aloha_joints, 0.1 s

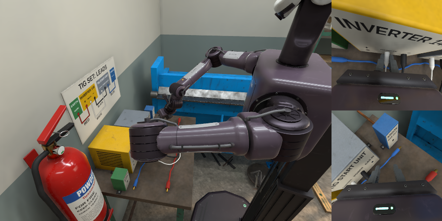R joints 82 36 -114 92 -48 -41 -11, 583 -186 81, 56 -18 -81, -45 -88 -12, 38. L joints 84 23 -125 91 -38 -38 -11, 558 112 45, 58 1 -82, 25 -95 17, 13. Torso joints 776. Base. Camera 182 605 756, 34 -75 -57, -91 -41 -1
[1.474, 0.410, -2.174, 1.597, -0.668, -0.671, -0.189, 0.12, 1.437, 0.628, -1.990, 1.602, -0.839, -0.711, -0.188, 0.35, 0.776, 0.000, 0.000, 0.000]

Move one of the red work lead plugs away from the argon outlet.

[1.473, 0.408, -2.174, 1.592, -0.663, -0.669, -0.193, 0.00, 1.393, 0.614, -1.928, 1.569, -1.012, -0.758, 0.005, 0.35, 0.776, 0.000, 0.000, 0.000]
